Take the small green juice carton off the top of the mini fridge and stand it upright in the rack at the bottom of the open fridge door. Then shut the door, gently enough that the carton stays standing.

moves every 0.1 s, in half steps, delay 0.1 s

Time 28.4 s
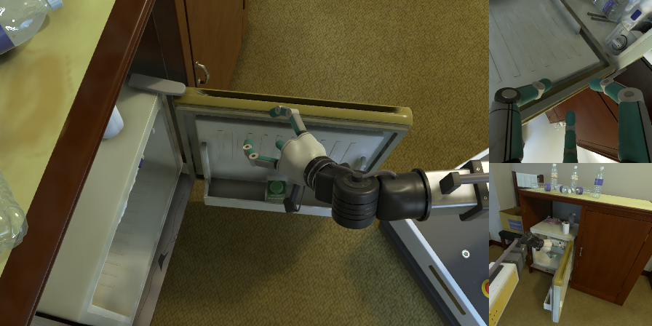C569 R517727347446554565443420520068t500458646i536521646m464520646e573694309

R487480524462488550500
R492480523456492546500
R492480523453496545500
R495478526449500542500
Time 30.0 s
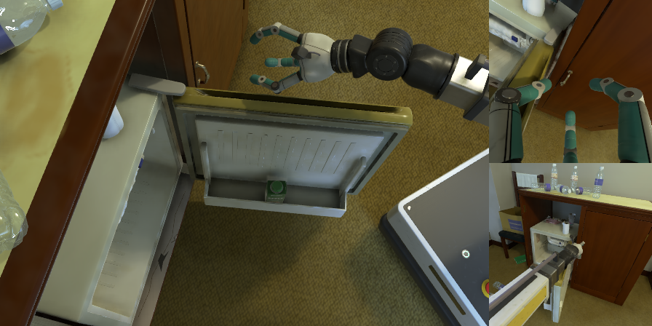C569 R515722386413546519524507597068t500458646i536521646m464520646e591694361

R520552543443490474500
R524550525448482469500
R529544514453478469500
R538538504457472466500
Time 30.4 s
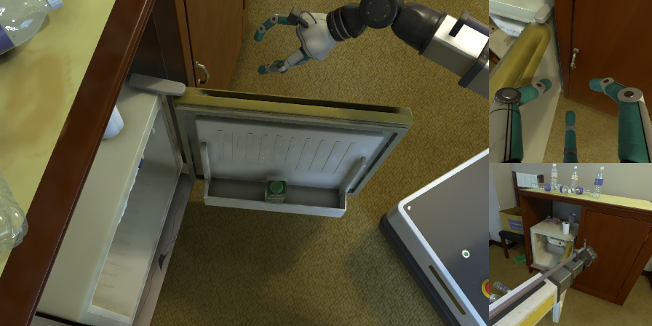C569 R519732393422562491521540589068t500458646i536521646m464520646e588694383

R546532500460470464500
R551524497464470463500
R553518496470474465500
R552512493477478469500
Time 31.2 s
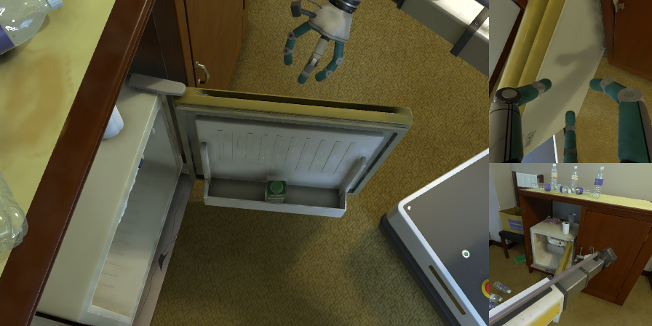C569 R538739389460574446518564575068t500458646i536521646m464520646e582694407

R510502472505504505500
R508500469506506508500
R506500469506506508500
R506500462508506508500
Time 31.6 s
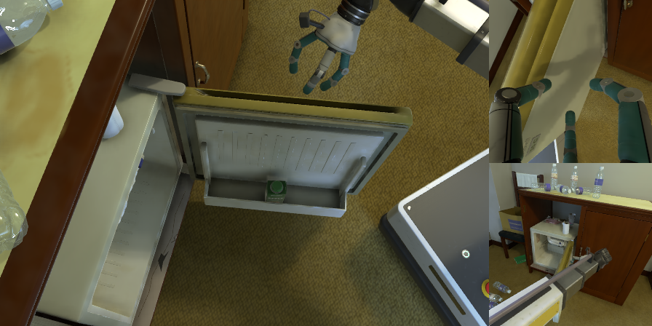C569 R540740383456575450517561577068t500458646i536521646m464520646e587694400

R507500458509506511500
R507500450513506512500
R507500438517506513500
R502500422522504516500
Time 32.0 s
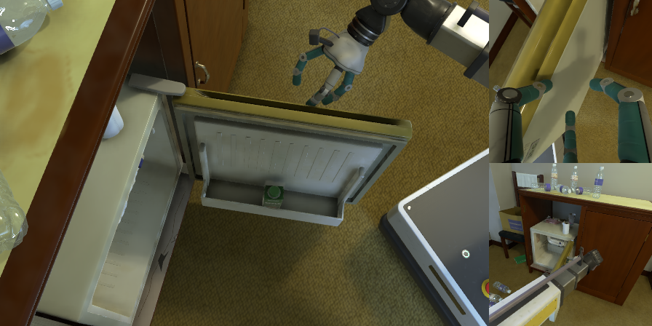C569 R541740374448575458516557581067t500460646i536521646m464520646e593694388

R498500408528502518500
R491500402531498517500t500498501
R484500405533492517500t500498501
R475500410533488515500
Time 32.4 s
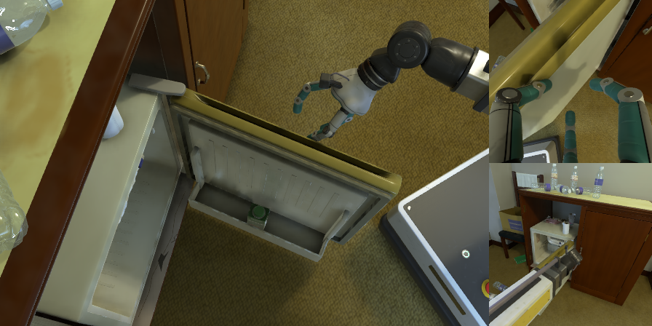C569 R540740356440575473511541590067t500459647i536521646m464520646e600694365

R467498414536486514500
R460498417537482510500
R458498416535480507500t500500499
R448500416535476507500
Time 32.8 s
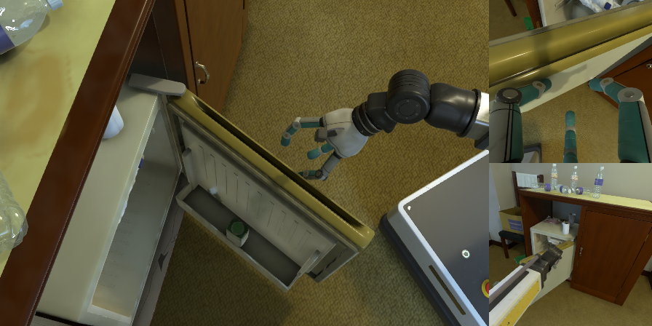C569 R533740339435575485497517598068t500458647i536521646m464520646e598694344

R438500415537476508500
R425500418540474507500
R419498418538474504500
R413498425532478503500t500499501
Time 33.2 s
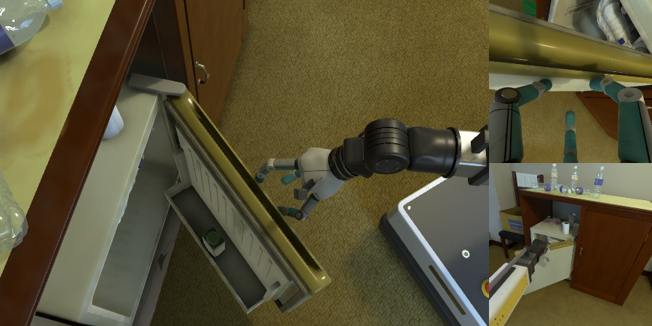C569 R520740322434575494480490597067t500459646i535522646m464520646e588694327

R409498432524482502500
R411500445516486500500
R416500457510490501500
R422500468504494501500
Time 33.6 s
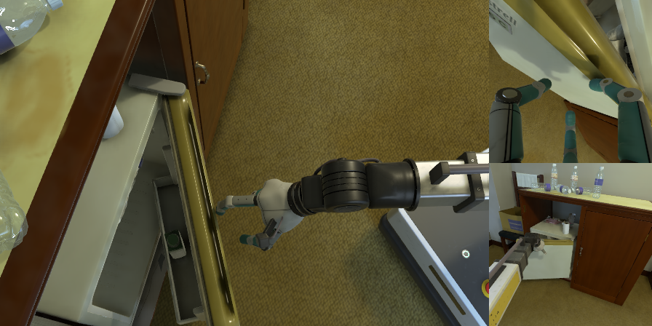C569 R502740309434575499469474591067t500458647i536521646m464520646e570694313

R428500476
R434500482498498501500
R442500486
R448500492496500501500
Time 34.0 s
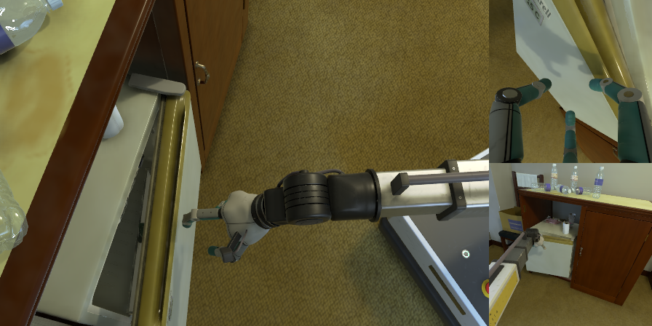C569 R488740304433575498467473591067t500458647i536521646m464520646e555694308

R454500494494500500500
R461500498494500500500
R466500497496502499500
R473500499496502499500
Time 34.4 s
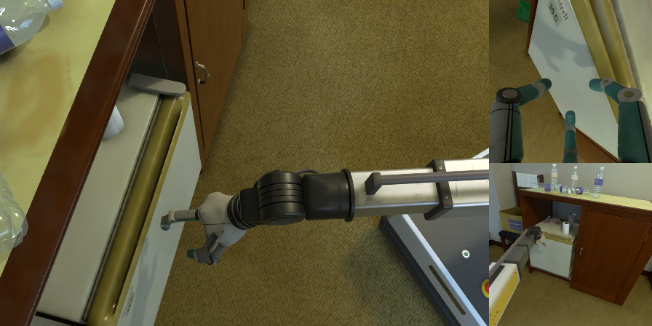C569 R478740303434575495467477591067t500458647i536521646m464520646e545694308

R480500499
R489498501498500501500
hold
hold
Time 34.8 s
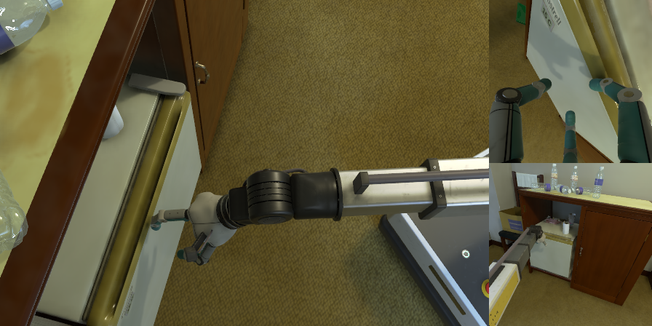C569 R475740303433574494468478592067t500458647i536521646m464520646e540694309

hold
hold
hold
R502500499
R511500497
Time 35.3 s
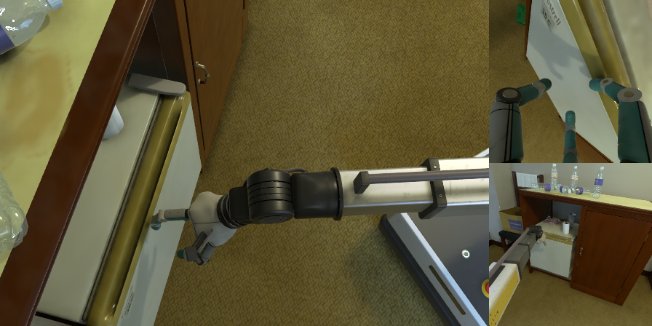C569 R475740303433574494468478592067t500458647i536521646m464520646e541694309

R524500494t500499499i502501500m498501500
R542500489t500495499i505503500m495503500
R558500485t500499500i502501500m499501500
R571500482t500496500i503502500m497502500
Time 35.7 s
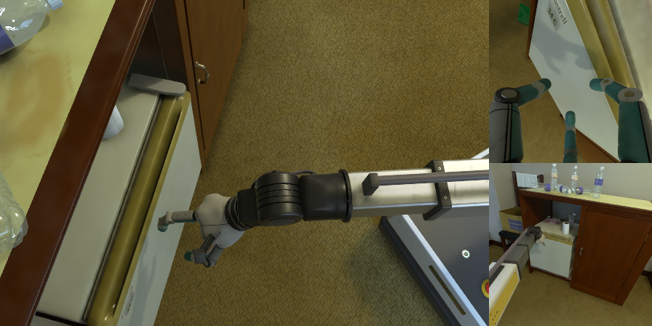C569 R480740301433574494468478592070t500457646i537522646m463521646e545694308

R576500481t500498500
R574500481t500495500i505503500m495503500
R562500484t500493500i507504500m493504500
R547502488t500490500i509505500m491505500
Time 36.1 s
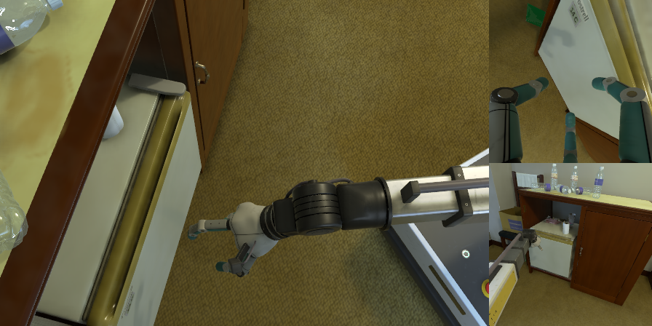C569 R494739297433574494468478592078t500453646i540523646m460523646e560694305

R529502493t500489500i510506500m490506500
R516500496t500489500i510506500m490506500
Ri507504500
hold
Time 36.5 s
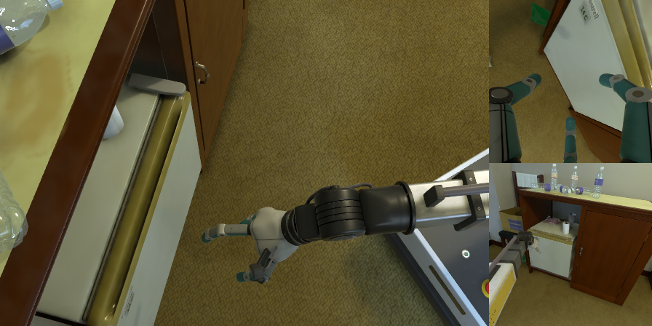C569 R501739296433574494468478592103t500441647i551530647m449529647e567694303

hold
hold
hold
hold
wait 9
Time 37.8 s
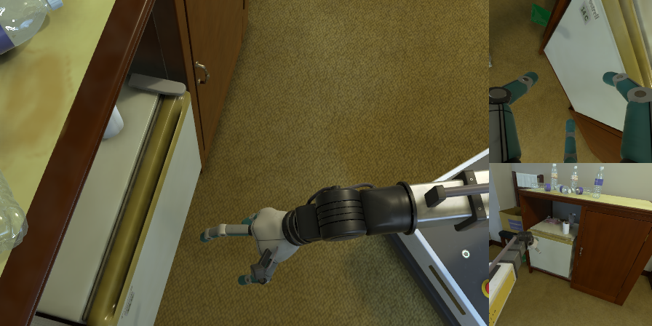C569 R502739296433574494468478592111t500437646i555532647m445532647e567694303

hold
hold
hold
hold
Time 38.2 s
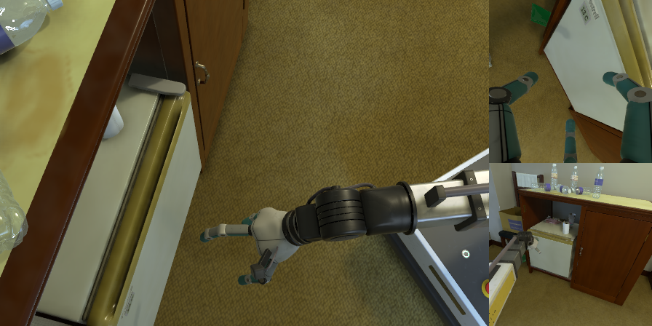C569 R502739296433574494468478592111t500437646i555532647m445532647e567694303

done
